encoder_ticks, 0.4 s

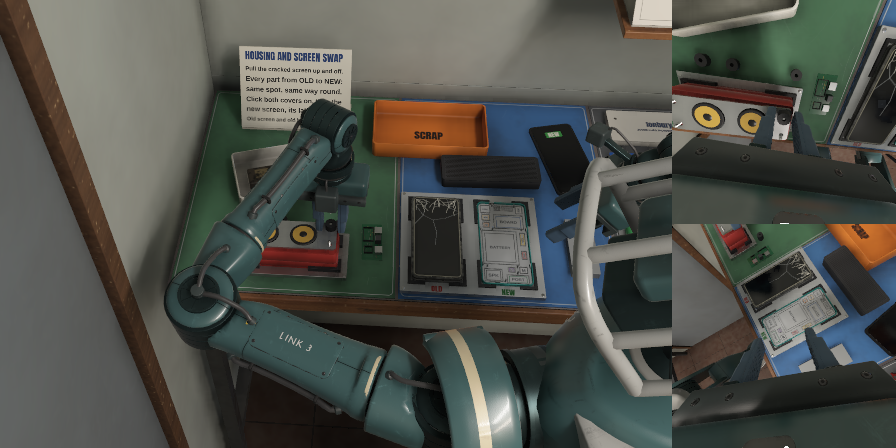R joints 123 44 -101 134 -84 52 35, 349 -29 136, 30 51 -81, 86 -51 -1, 57. L joints 94 59 -83 102 94 -100 25, 454 294 68, 1 0 -100, -32 -95 0, 24. Torso joints 284. Base. Camera -308 417 1010, 62 -11 -77, -17 -98 0
3448,2552,898,3577,1091,2636,2447,57,3120,2719,1105,3213,3120,916,2336,24,284,0,0,2048

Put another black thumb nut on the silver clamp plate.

3448,2552,897,3577,1091,2636,2447,57,3126,2717,1109,3210,3125,907,2335,24,284,0,0,2048
